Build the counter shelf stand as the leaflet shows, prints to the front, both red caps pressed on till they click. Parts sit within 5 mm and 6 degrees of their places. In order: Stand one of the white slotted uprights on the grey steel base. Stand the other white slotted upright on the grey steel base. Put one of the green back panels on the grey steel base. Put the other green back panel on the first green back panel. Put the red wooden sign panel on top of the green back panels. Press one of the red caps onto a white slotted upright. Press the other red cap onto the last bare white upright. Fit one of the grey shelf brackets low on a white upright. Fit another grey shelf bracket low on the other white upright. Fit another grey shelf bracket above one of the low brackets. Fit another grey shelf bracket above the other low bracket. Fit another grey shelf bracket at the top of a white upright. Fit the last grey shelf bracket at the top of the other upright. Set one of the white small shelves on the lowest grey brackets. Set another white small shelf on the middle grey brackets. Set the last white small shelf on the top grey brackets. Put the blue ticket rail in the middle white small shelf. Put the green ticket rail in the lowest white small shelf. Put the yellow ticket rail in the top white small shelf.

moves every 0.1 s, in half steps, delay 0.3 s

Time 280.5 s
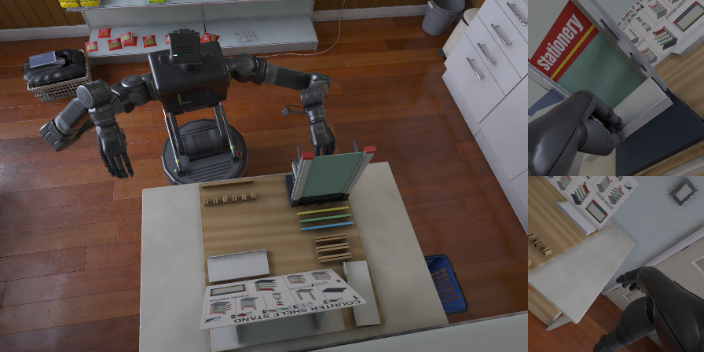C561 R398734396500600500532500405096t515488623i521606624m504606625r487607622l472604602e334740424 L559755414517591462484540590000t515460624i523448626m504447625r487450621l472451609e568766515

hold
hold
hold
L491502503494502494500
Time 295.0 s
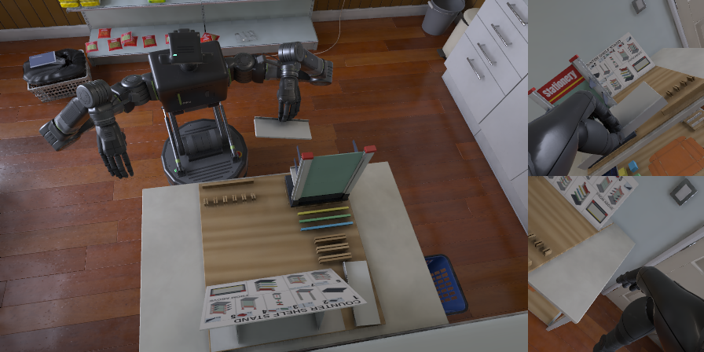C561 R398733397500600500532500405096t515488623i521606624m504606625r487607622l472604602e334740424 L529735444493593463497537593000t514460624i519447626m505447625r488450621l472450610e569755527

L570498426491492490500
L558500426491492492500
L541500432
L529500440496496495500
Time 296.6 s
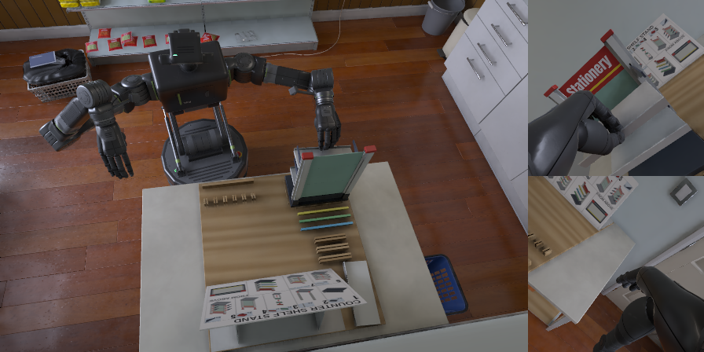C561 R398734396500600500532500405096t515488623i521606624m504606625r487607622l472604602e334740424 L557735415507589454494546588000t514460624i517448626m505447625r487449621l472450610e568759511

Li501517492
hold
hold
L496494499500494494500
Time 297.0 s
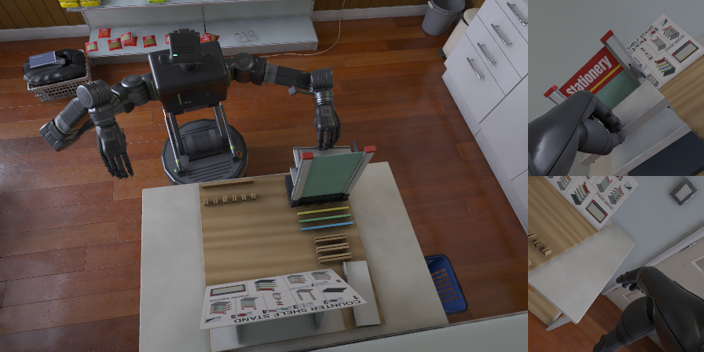C561 R398734396500600500532500405096t515488623i521606624m504606625r487607622l472604602e334740424 L557735415507589454494546588000t514460624i519448626m505447625r487449621l472450610e568759511

L491494499503490489500
L491500499503492491500
L496508499501496496500
L499514503
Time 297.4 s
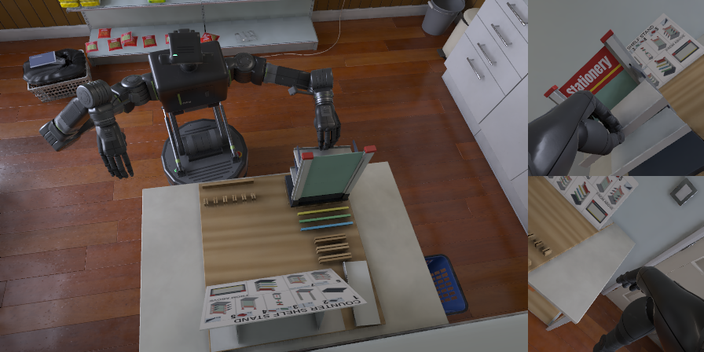C561 R398734396500600500532500405096t515488623i521606624m504606625r487607622l472604602e334740424 L557735414510589455493546588000t514460624i516448625m505447625r487449621l472450610e568759509

L499512503500500500500
L500508500504500501500
L501506496511500501500
L501500491518500503500
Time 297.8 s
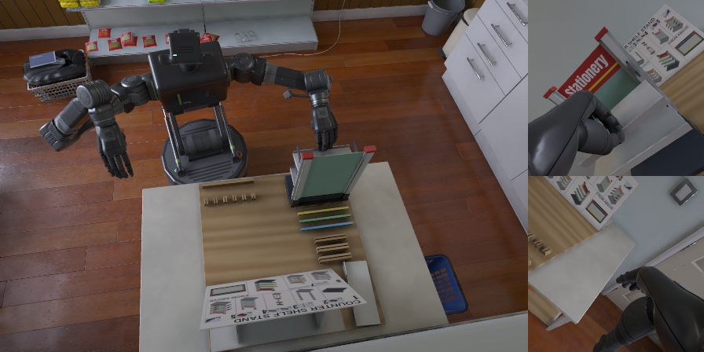C561 R398734396500600500532500405096t515488623i521606624m504606625r487607622l472604602e334740424 L556737414514589456491545589000t514460624i517448625m505447625r487449621l472450610e568760510

L501496489522500503500
L500496487520500502500i503518492r500500501
L499496485513500502500
L499496485
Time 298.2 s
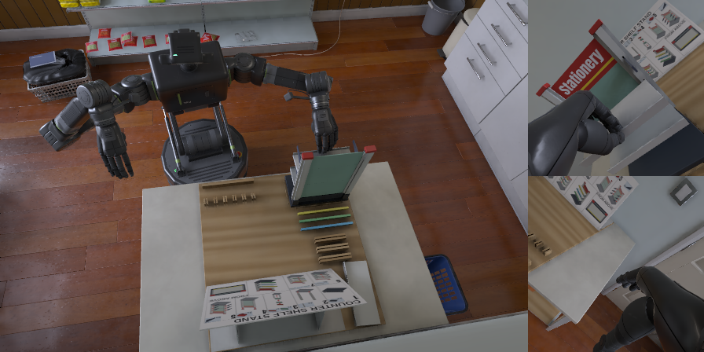C561 R398734396500600500532500405096t515488623i521606624m504606625r487607622l472604602e334740424 L557738413513592464491537592000t514460624i517448625m505447625r487449621l472450610e567757504

L500498487r500502499
hold
L502498499
hold
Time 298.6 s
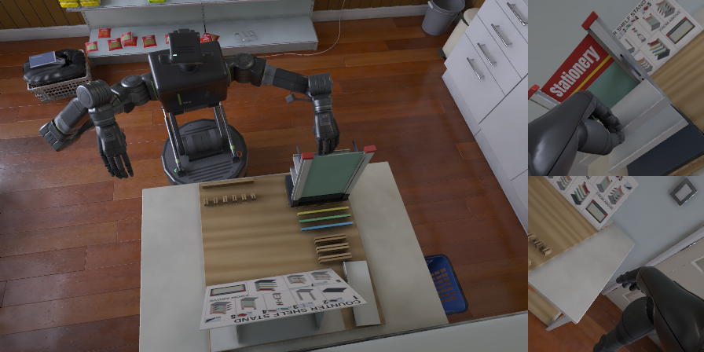C561 R398734396500600500532500405096t515488623i521606624m504606625r487607622l472604602e334740424 L557738411511595472491529595000t514460624i518448625m505447625r487449622l472450610e565755499

hold
hold
L499498503
hold
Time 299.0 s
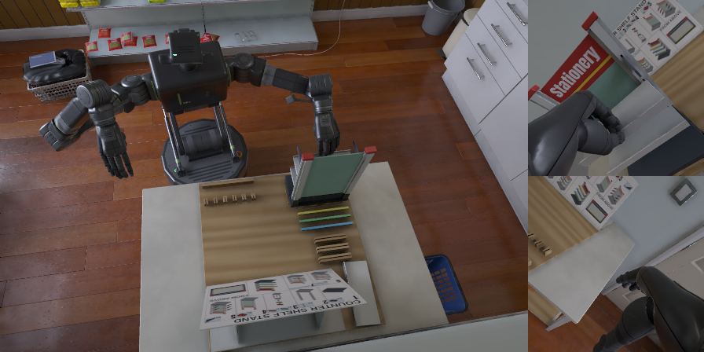C561 R398734396500600500532500405096t515488623i521606624m504606625r487607622l472604602e334740424 L557738410511595472491529595000t514460624i518448625m505447625r487449622l472450610e565755498

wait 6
Lt504479491m500502499r500501500
Lt502490497i501509497m500501500
Lt500501500i500499500m500499500r500500499
Lr500499500l500499500
Lt500501500i499498500m500498500r500498500l500498500
Lt500501500i499498500m500497500r500497500l500497500
Lt500503500i499497500m500496500r500496500l500496500
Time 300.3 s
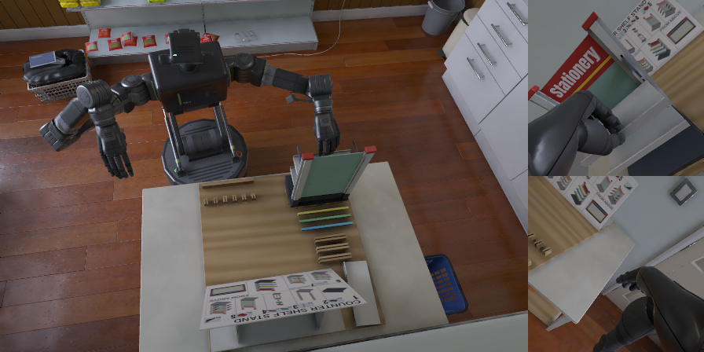C561 R398734396500600500532500405096t515488623i521606624m504606625r487607622l472604602e334740424 L557738410511595472491530595002t514463625i518447626m505446625r487449621l472450610e565755498

Lt501506499i501492499m500494500r500492500l499490500
Lt502506499i501492500r500492500l500490500
Lt501504499i503495500
Lt501501500l501495500
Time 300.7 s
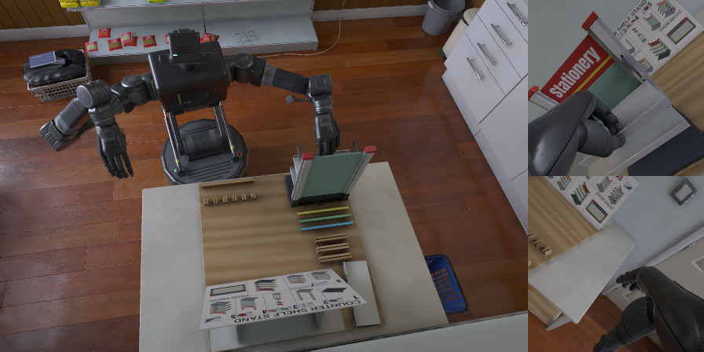C561 R398734396500600500532500405096t515488623i521606624m504606625r487607622l472604602e334740424 L557738410511595471491530595009t514466625i517443625m505442625r487444622l472445610e565755499

Lt500499500
Li501500500m499500500
hold
hold
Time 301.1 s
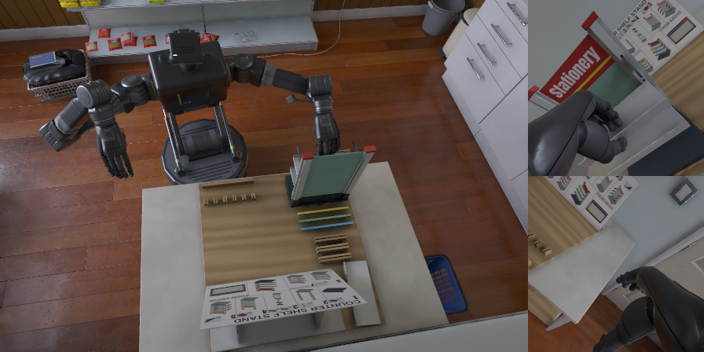C561 R398734396500600500532500405096t515488623i521606624m504606625r487607622l472604602e334740424 L557738410511595471491530595016t515469624i521438625m504439625r487438622l473435610e565755499

L499490503
L499482503
L498476507
L495474516
L492474539
L492476558
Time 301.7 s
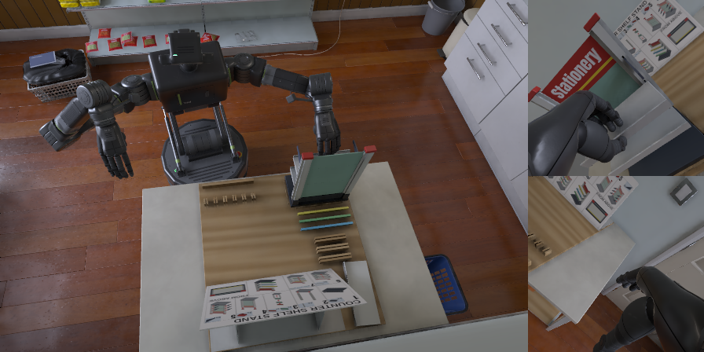C561 R398734396500600500532500405096t515488623i521606624m504606625r487607622l472604602e334740424 L557736410511595471490530595015t515468624i521438625m504439625r487438622l473435610e565754498

L502488563501502497500
L514504554502506493500
L535528543504512486500
L554550535506516481500
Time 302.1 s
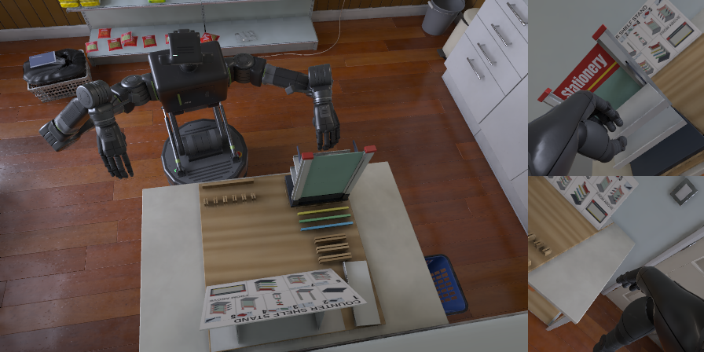C561 R398734396500600500532500405096t515488623i521606624m504606625r487607622l472604602e334740424 L556732418512595471491530595015t515468624i521438625m504439625r487438622l473435610e566753503

L568566528508520479500
L574574526506522475500
L577578523506524473500
L577576523505526471500
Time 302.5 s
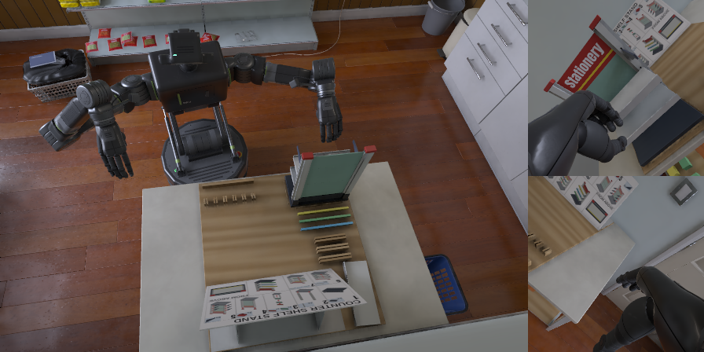C561 R398734396500600500532500405096t515488623i521606624m504606625r487607622l472604602e334740424 L564739426519594473502527596015t515468624i521438625m504439625r487438622l473435610e569757515

L576576521506526473500
L576576521508524472500
L575576522506524473500
L570572521506522475500
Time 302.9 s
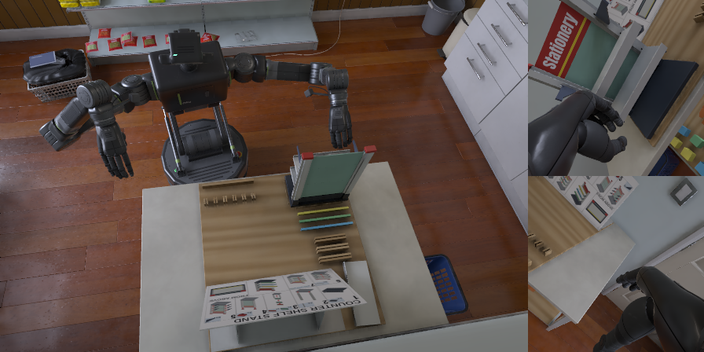C561 R398733396500600500532500405096t515488623i521606624m504606625r487607622l472604602e334740424 L581754431532591472523521595015t515468624i521438625m504439625r487438622l473435610e569760531

L563562519505518477500
L554554516504516482500
L540542512504512486500
L531530511503510489500
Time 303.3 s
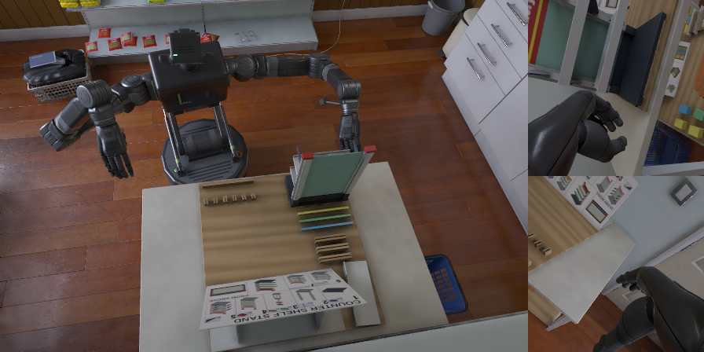C561 R398733396500600500532500405096t515488623i521606624m504606625r487607622l472604602e334740424 L596770435543585470541511591015t515468624i521438625m504439625r487438622l473435610e568759539

L517516507
hold
hold
hold
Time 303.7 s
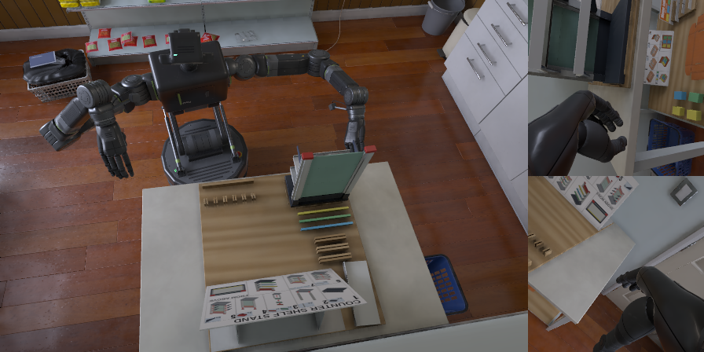C561 R398734396500600500532500405096t515488623i521606624m504606625r487607622l472604602e334740424 L605778437548582468549505587015t515468624i521438625m504439625r487438622l473435610e568759541

hold
hold
L496496499
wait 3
R497490503 L496488501
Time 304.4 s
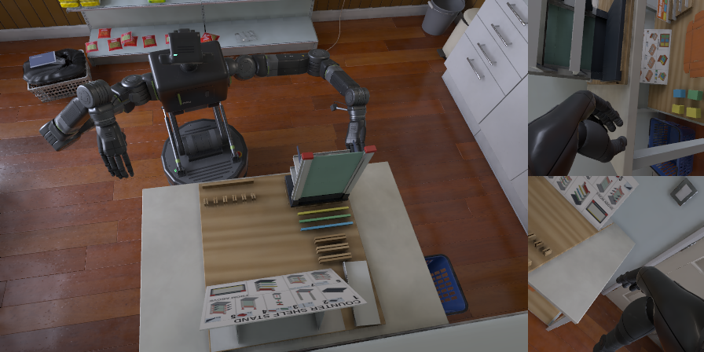C561 R398733396500600500532500405096t515488623i521606624m504606625r487607622l472604602e334740424 L605778437548582468549505587015t515468624i521438625m504439625r487438622l473435610e568759541

R496472508497500499500e499478509 L497470503497500499500e497488499
R494454508e498460513 L497452505e496480495
R496446508e501452515 L498444507e494482489
R498460501e504462511 L497460503e494498477
R502476493503500501500e503472508 L499476496e493508473
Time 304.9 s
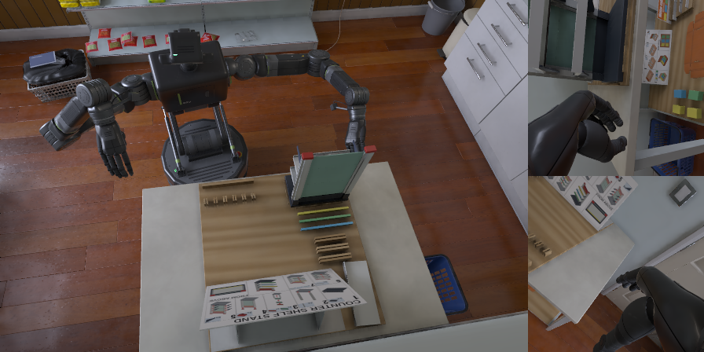C561 R398730397500600499532499405096t515488623i521606624m504606625r487607622l472604602e334736426 L604775436549581467549505587015t515468624i521438625m504439625r487438622l473435610e568756541

R499494492e501490504 L500496494503500501500e494514477
R498504494 Le497516484
hold
L499492503
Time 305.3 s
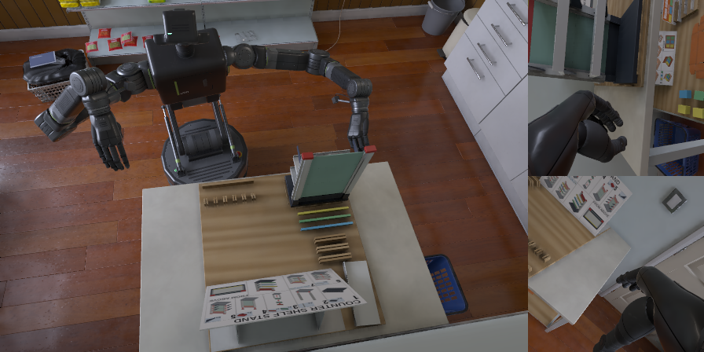C561 R398723397500600500532500405096t515488623i521606624m504606625r487607622l472604602e334730427 L604767437548581467549505587015t515468624i521438625m504439625r487438622l473435610e566757537

hold
hold
B500502498
B500507494
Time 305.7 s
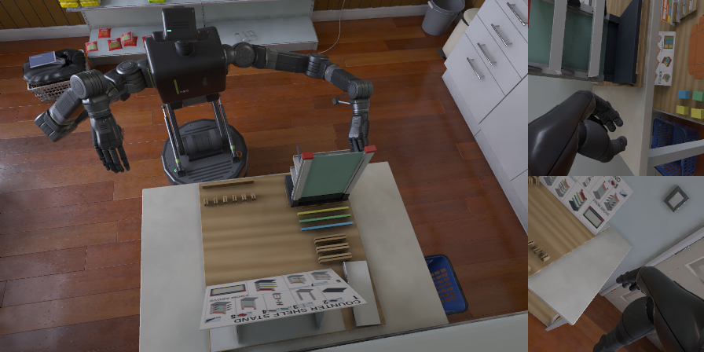C561 R398723396500600500532500405096t515488623i521606624m504606625r487607622l472604602e334730427 L605768436548582468549505587015t515468624i521438625m504439625r487438622l473435610e566758536

B501514487
B502521481
B503527475
B503534469
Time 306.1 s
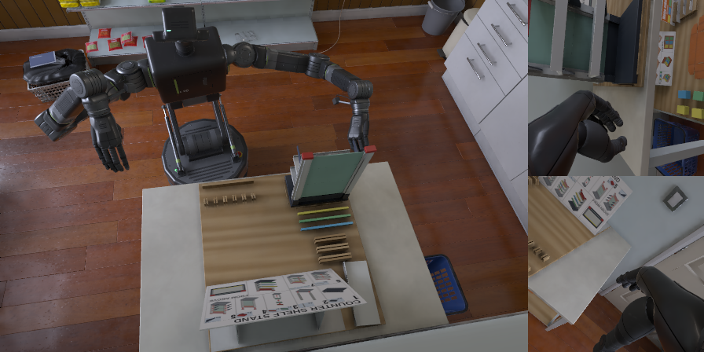C561 R397723397500600500531500405096t515488623i521606624m504606625r487607622l472604602e335730430 L605768435548581468550505586015t515468624i521438625m504439625r487438622l473435610e569758534

B504541462
B504546457
B505551453
B506556448
